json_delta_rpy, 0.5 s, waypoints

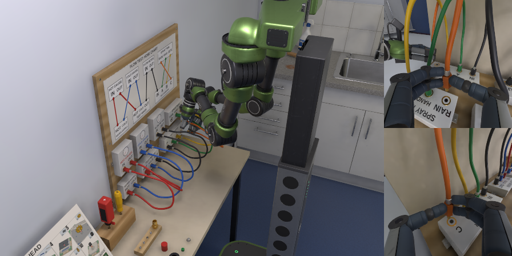R 492 -267 925, 21 62 -75, -4 78 63, 7, tips 0 -10 126, 12 13 131, -12 14 132. L 468 -152 1060, 21 -36 -91, 6 93 -35, 6, tips 0 10 125, 12 -13 131, -12 -14 132. Base. Camera -260 1354 2106, 36 -76 -54, -91 -42 -1

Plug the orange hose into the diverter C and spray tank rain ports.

{"right": {"position": {"x": 1.2, "y": 4.9, "z": -3.1}, "rotation": {"roll": -0.1, "pitch": -0.4, "yaw": 1.0}, "grip": 0.00, "thumb": {"thumb_x": 0.0, "thumb_y": 11.0, "thumb_z": -6.0}, "index": {"index_x": 0.0, "index_y": -13.0, "index_z": -8.0}, "middle": {"middle_x": 0.0, "middle_y": -13.0, "middle_z": -8.0}}, "left": {"position": {"x": 12.2, "y": 1.1, "z": 0.3}, "rotation": {"roll": 1.1, "pitch": 0.4, "yaw": -0.5}, "grip": 0.00, "thumb": {"thumb_x": 0.0, "thumb_y": -11.0, "thumb_z": -6.0}, "index": {"index_x": 0.0, "index_y": 13.0, "index_z": -8.0}, "middle": {"middle_x": 0.0, "middle_y": 13.0, "middle_z": -8.0}}, "base": {"forward": 0.1, "left": 0.0, "turn_left": 0.0}}
